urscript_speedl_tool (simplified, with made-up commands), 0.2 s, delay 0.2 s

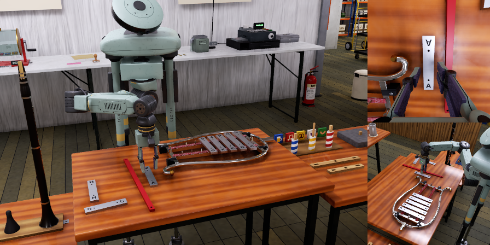R -151 665 1293, 0 100 0, -96 0 -30, 38. Base. Camera 719, -1 35 94, 100 2 0

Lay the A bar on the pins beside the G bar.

speedl(in_tool([-0.001, 0.001, 0.042, 0.00, 0.00, 0.00]), a=5)
rq_move(160)
set_base([0.000, 0.000, 0.00])
